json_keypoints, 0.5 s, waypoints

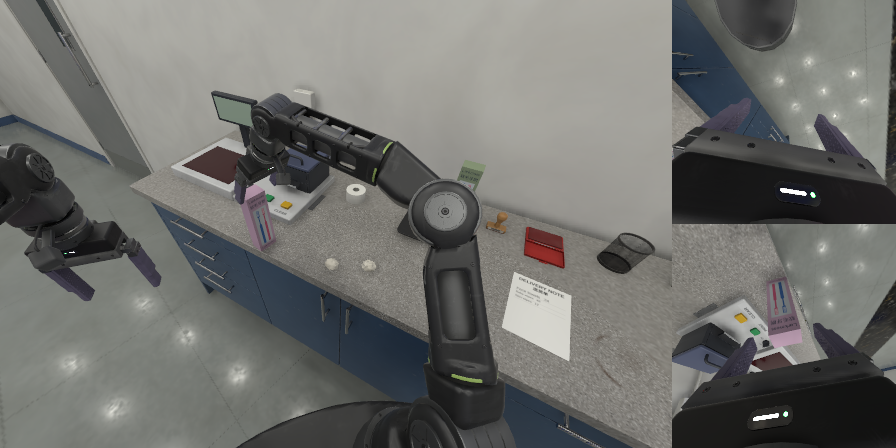R 658 30 245, 42 27 -87, -54 84 0, 98. L 445 311 217, 0 0 -100, 0 100 0, 110. Camera 52 -21 669, 69 -19 -70, -26 -96 0
{"right": {"points": [607.5, -2.1, 349.4, 689.7, -19.2, 245.4, 626.3, 79.8, 245.5]}, "left": {"points": [444.8, 311.4, 337.2, 444.6, 376.3, 217.1, 444.6, 246.3, 217.2]}}

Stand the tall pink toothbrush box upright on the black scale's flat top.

{"right": {"points": [647.9, 23.4, 266.6, 730.1, 6.3, 162.6, 666.7, 105.3, 162.7]}, "left": {"points": [444.9, 311.4, 337.0, 444.8, 376.3, 217.0, 444.8, 246.3, 217.1]}}
